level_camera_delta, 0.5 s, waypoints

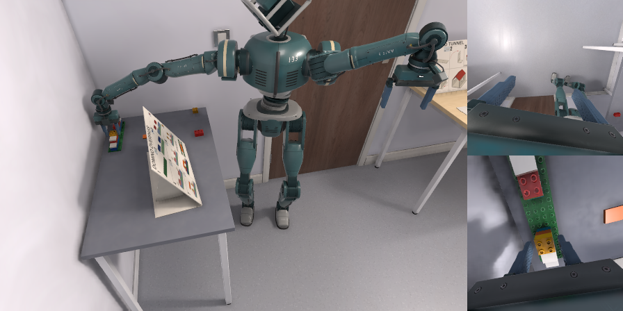R -647 886 1172, -1 100 1, 98 0 19, 48. L 522 499 776, 0 100 0, -99 0 11, 110. Base. Camera 947, -2 67 74, 100 3 0

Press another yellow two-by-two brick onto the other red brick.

R520441503 L500500500 B500500500
